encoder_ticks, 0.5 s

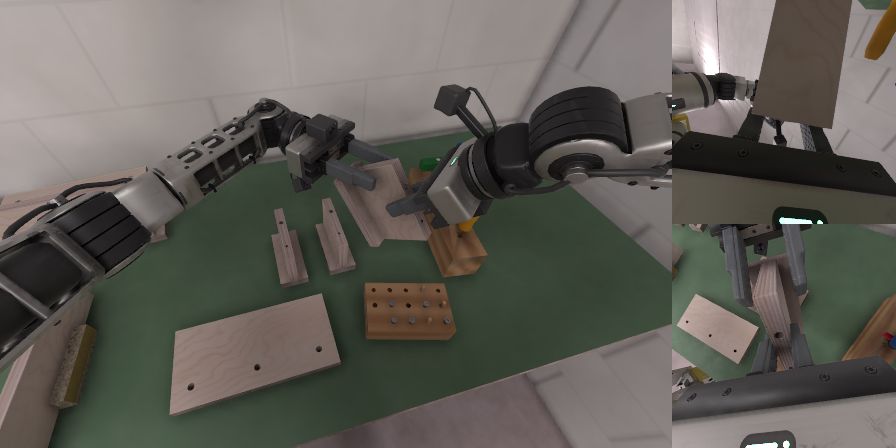R joints 97 58 -104 130 -108 45 24, 408 -90 236, 37 52 -77, 82 -57 1, 17. L joints 60 13 -59 57 -37 90 91, 434 -54 274, -58 -82 0, 82 -58 0, 42. Torso joints 466. Base. Head 0 50. Camera 117 1 535, 64 1 -77, 1 -100 0
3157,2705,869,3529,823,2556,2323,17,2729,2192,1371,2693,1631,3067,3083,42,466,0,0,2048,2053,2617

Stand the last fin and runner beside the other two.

3164,2705,872,3529,836,2568,2324,0,2758,2193,1378,2596,1641,3149,3054,42,466,0,0,2048,2054,2616
